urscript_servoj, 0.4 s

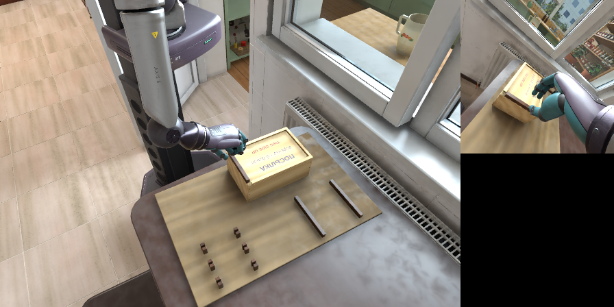R joints 38 54 -1 108 -119 -59 18, 407 -94 180, 9 21 -97, 32 92 23, 22, tips 15 28 125, 24 65 125, 6 65 126, -10 40 66, -21 39 60. Torso joints 819. Base. Camera 792 -482 817, -46 46 -76, 74 68 -4
servoj([0.6590, 0.9467, -0.0255, 1.8823, -2.0854, -1.0251, 0.3154])
rq_move(196)
set_thumb([0.015, 0.028, 0.125])
set_index([0.024, 0.065, 0.125])
set_middle([0.006, 0.065, 0.126])
set_ring([-0.010, 0.040, 0.066])
set_little([-0.021, 0.039, 0.060])
set_torso([0.819])
set_base([0.000, 0.000, 0.0000])

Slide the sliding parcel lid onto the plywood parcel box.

servoj([0.6632, 0.8966, -0.0484, 1.8886, -2.1170, -1.0694, 0.3494])
rq_move(197)
set_index([0.024, 0.066, 0.125])
set_ring([-0.009, 0.040, 0.066])
